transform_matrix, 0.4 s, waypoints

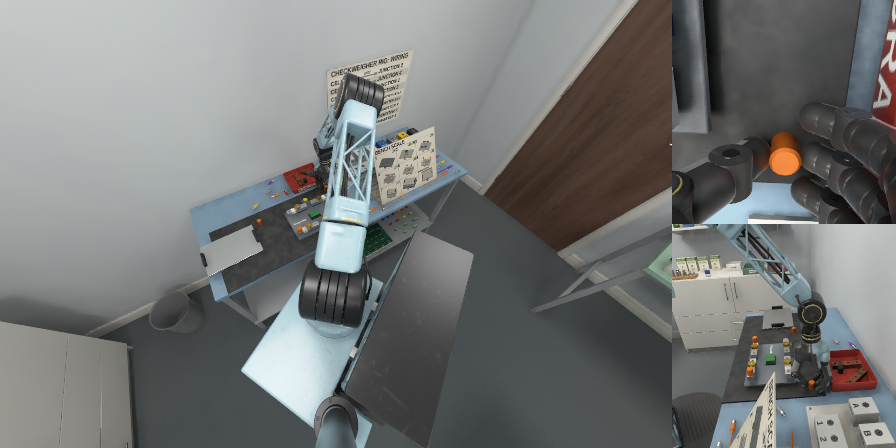R 477 -625 36, 0 0 -100, 87 -50 0, 19, tips 0 -21 176, 30 19 178, 0 21 179, -30 17 178. Base. Camera -24 140 969, 28 -50 -82, -87 -49 0
matrix: 0.500 0.866 -0.004 0.477 0.866 -0.500 -0.001 -0.625 -0.003 -0.003 -1.000 0.036; gripper: 0.019; thumb: 0.000 -0.021 0.176; index: 0.030 0.019 0.178; middle: 0.000 0.021 0.179; ring: -0.030 0.017 0.178
base: 0.000 0.000 0.000

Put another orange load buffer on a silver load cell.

matrix: 0.500 0.866 -0.004 0.476 0.866 -0.500 -0.002 -0.624 -0.003 -0.003 -1.000 0.058; gripper: 0.004; thumb: 0.000 -0.014 0.173; index: 0.030 0.016 0.177; middle: 0.000 0.015 0.177; ring: -0.030 0.013 0.177
